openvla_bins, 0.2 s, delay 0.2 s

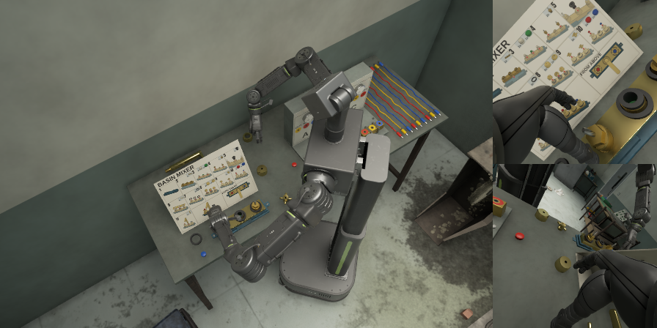R 64 -148 1907, 8 52 85, 1 85 -52, 81, tips 12 -7 104, 20 86 105, 5 86 105, -9 34 55, -18 33 50. L -116 242 1726, 8 52 85, 38 77 -51, 78, tips 13 6 105, 20 -85 105, 5 -85 105, -9 -34 56, -18 -33 50. Base. Camera 1692, -8 -52 -85

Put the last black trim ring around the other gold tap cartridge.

128 128 128 128 128 128 254 128 128 128 128 128 128 128 128 128 128 128 128 128 128 128 102 147 132 125 113 104 249 128 128 128 128 128 128 128 128 128 128 128 128 128 128 128 128 128 128
